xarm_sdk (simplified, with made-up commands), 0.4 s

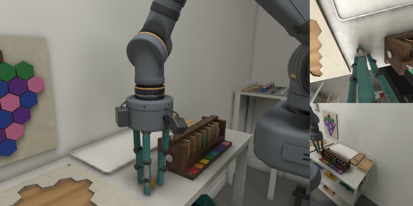R 344 265 16, 0 0 -100, 50 -86 0, 38. Base. Camera 53 609 308, 61 -76 -23, -78 -63 0
arm.set_servo_cartesian([344.4, 265.2, 15.5, 180.0, -0.3, 30.3])
arm.set_gripper_position(254)
base.move(0.0, 0.0, 0.0)

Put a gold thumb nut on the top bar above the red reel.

arm.set_servo_cartesian([344.6, 265.3, 15.6, 180.0, -0.3, 30.3])
arm.set_gripper_position(108)
